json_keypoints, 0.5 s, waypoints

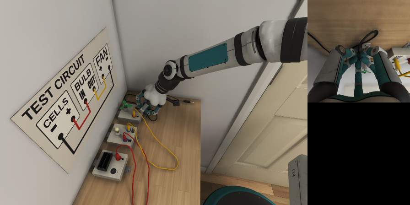R 739 -92 900, 47 14 -87, 52 76 40, 17, tips 0 -18 145, 17 -4 144, 8 10 142, -11 13 143, -10 -5 141. Camera 464 326 1452, 33 -61 -72, -88 -47 -1
{"arm": {"points": [681.8, -108.9, 1004.6, 729.2, -106.1, 892.9, 748.1, -78.4, 907.6], "thumb": [0.0, -18.0, 144.5], "index": [16.7, -4.4, 144.0], "middle": [8.1, 10.5, 142.4], "ring": [-11.4, 13.5, 143.2], "little": [-9.9, -4.7, 140.6]}}

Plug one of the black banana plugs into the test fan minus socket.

{"arm": {"points": [676.1, -109.9, 988.4, 726.9, -107.8, 877.8, 747.4, -76.8, 895.4], "thumb": [0.0, -19.3, 144.7], "index": [15.9, -5.2, 144.5], "middle": [9.9, 14.4, 144.4], "ring": [-10.6, 15.1, 144.5], "little": [-15.9, -4.7, 143.6]}}
